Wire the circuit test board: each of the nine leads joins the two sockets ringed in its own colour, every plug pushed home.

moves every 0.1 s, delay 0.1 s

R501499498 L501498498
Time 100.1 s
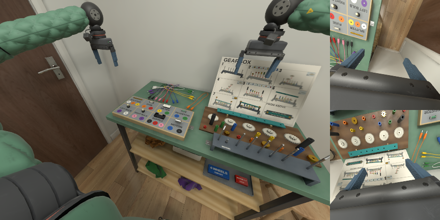C539 R596547369500600500406500535110e673512270 L418550414500600500406500535110e336525322

R501498499 L500497499
R500495499e498499506 L500495499e504494504
R500492498e498495505 L501492498e503490504
R500489498e498491505 L501488498e503486504
R501486498e498489505 L500485498e504484504
R501482499e498486506 L500482499e504481504
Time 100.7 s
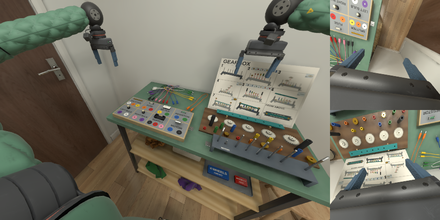C539 R596547369500600500406500535110e673512270 L418550414500600500406500535110e336525322

R501479499e498483506 L501479499e504477505
R500477499e498481506 L501477498e504475504
R500475498e497480505 L501474498e504475504
R501475498e497481505 L500473498e505476505
R501477498e498483506 L500476499e504477505
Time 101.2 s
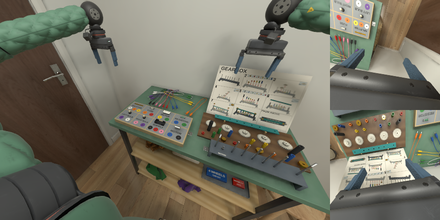C539 R596546369500600500406500535110e672511270 L418549414500600500406500535110e336525322

R501477499e498481506 L501476499e504476505
R501478499e497480506 L501477498e504475504
R500479498e498482506 L501479498e504476504
R500478498e498482506 L501478498e504476505
R501477499e498480506 L501477498e504475505
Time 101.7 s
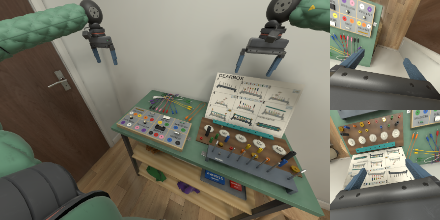C539 R596546369500600500406500535110e672511270 L418548414500600500406500535110e336525322

R501477499e497479505 L501476498e504474504
R501479498e497482505 L500478499e504477505
R501480498e498484506 L500479499e504478505
R501478498e498482506 L501477498e504476505
R500478498e498481506 L501477498e504475504
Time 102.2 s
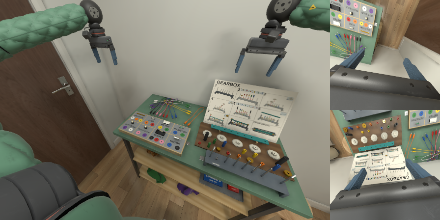C539 R596545369500600500406500535110e672511269 L417548414500600500406500535110e336525322

R500478498e497481506 L501478498e504475504
R501479498e497482506 L501479498e504477505
R501479499e498483506 L500479498e504477505
R501478499e497482507 L500477498e504476505
R500478498e497481506 L501477498e504476505
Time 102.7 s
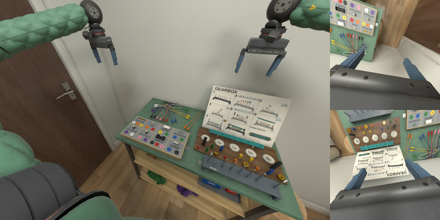C539 R596545369500600500406500535110e672511269 L417548413500600500406500535110e336525322

R500478498e497481506 L501477498e505475505
R501479498e497483506 L501479498e504477505
R501479498e498483506 L501479499e504477505
R501480498e498482506 L501479499e504476505
R501479498e497482506 L501477498e504475505
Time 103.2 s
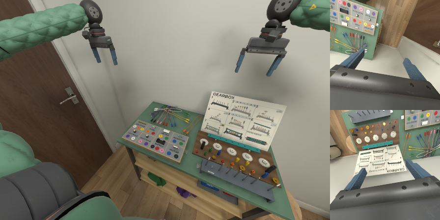C539 R596545368500600500406500535110e672511269 L418548413500600500406500535110e336525322

R501478498e497482507 L500477498e504476505
R500477498e497481507 L500477498e504475505
R500478498e497481507 L501478498e504475505
R501478499e497481507 L501477498e505474505
R501479499e497482506 L501478498e505475505
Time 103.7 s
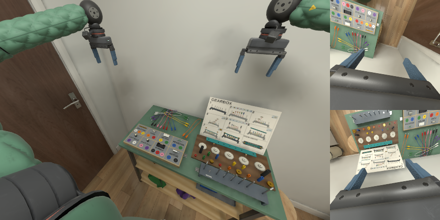C539 R596546368500600500406500535110e673511269 L417548413500600500406500535110e336525321

R501480498e497483506 L501479498e505477505
R501480498e497484507 L501479498e505478505
R501481498e498485507 L501481498e504479505
R500479498e497483507 L501479498e504477505
R500479498e497482507 L500478498e504476505
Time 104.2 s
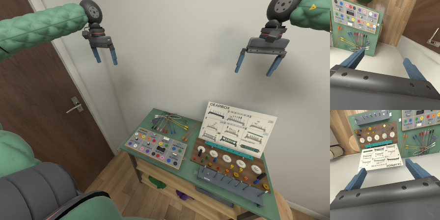C539 R596546368500600500406500535110e672510269 L418548413500600500406500535110e335524321

R501480498e497482507 L500478498e504476505
R501478498e497481506 L501477498e505475505
R501479498e497482507 L501478498e505476506
R501480498e497483507 L501480498e504476505
R501481498e498483507 L501481498e504476505
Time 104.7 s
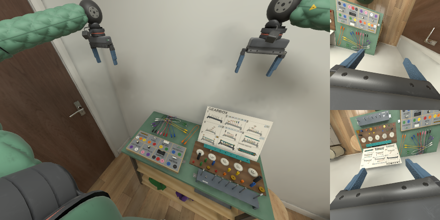C539 R596546368500600500406500535110e673511269 L417548413500600500406500535110e335525321

R501484498e498484507 L501483498e504477505
R501488498e498488507 L501487498e504482505
R500491498e497493507 L501490498e505486505
R500494498e497498507 L500494498e505491505
hold
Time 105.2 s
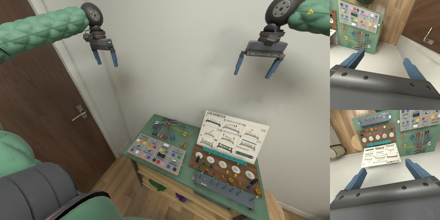C539 R596548368500600500406500535110e673512269 L418550413500600500406500535110e335526321

R501497498 L501497498
hold
hold
hold
L512505497498500501460
L526515496495499502460
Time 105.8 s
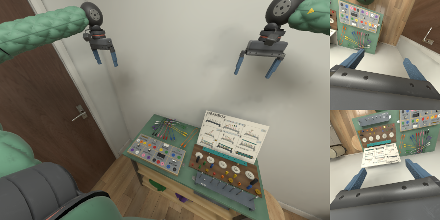C539 R596547368500600500406500535110e673512268 L418550413500600500406500535110e335525321

L537523497493499502460
L542529497491499502460e530478530
L543533496490498503460e534477532
L543534495491498503466
L540536494491499502500
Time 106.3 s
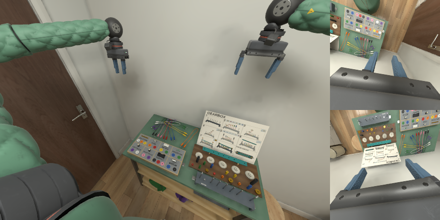C539 R596547368500600500406500535110e673512268 L436564412495599485406500533030e346517332

L538536494491499502500
L536538494490498503500e541494536
L535539495491498502500e543495535
L535540495491499502500
L534542495491499503500
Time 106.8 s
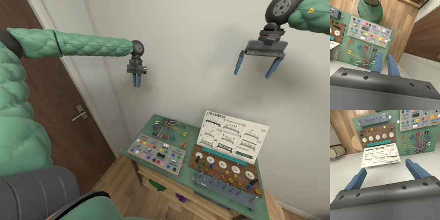C539 R596547368500600500406500535110e672512268 L458588410491594466405501530016e368514352

L531542495491498503500e544511534
L529543495491498502500e545514533
L528545495491499502500e546518532
L527546495491499502500e546524531
L526546495491498503500e547529530
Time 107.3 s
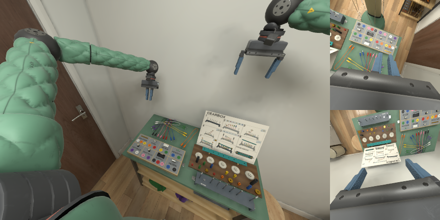C539 R595547368500600500406500535110e672511268 L474613408487585449404501527016e387521366

L524547496491498503500e548531528
L522546496491499502500e547532525
L521547496491499502500e546537523
L520547496491498503500e545541520
L519549496491498503500e547544518
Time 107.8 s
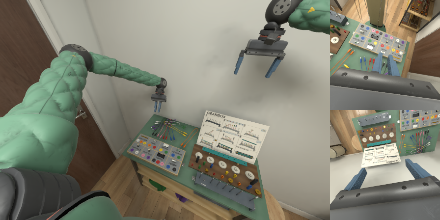C539 R595547368500600500406500535110e672511268 L485637407484575436403501525016e403533376

L517549497491499503500e545547514
L515550497492499502500e543552512
L513552496494499502500e534563507
L511550497497499501500e522568501
L507544497e520556499
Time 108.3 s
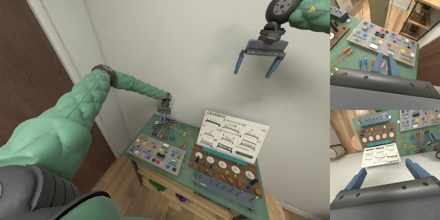C539 R595547367500600500406500535110e671511268 L494665406483563424403500522016e421558382

L504533498
L502518499
L500505498
hold
L500498499500500500500
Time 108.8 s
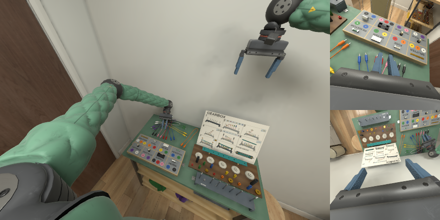C539 R595547367500600500406500535110e672511267 L497681406483562423402500522016e425573381

hold
hold
hold
hold
hold
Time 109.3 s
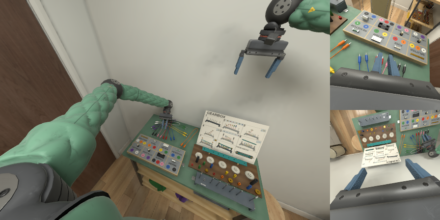C539 R595547367500600500406500535110e671511268 L497681406483562423402500522016e425573381

hold
L499498498
L499497498
L499497498
hold
hold
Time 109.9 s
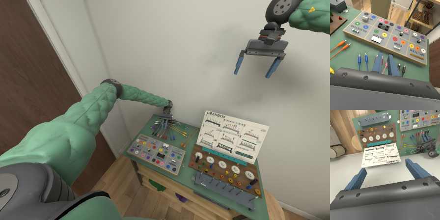C539 R595547367500600500406500535110e671511268 L497680405483562423402500522016e424573382

L500507499
L500517498
L500527497e523525499
L500531497
L500528498
